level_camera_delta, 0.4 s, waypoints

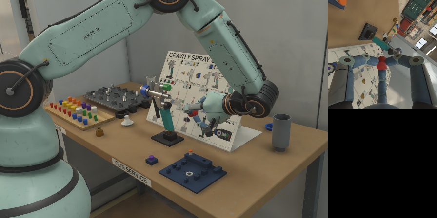R 64 355 894, -63 37 68, -30 -93 22, 19, tips 0 -18 131, 14 8 131, -16 9 132. Base. Camera 1268, -2 35 94, 100 7 0

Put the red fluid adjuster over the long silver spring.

R462470541531500528485t500507496i489494493m512493493
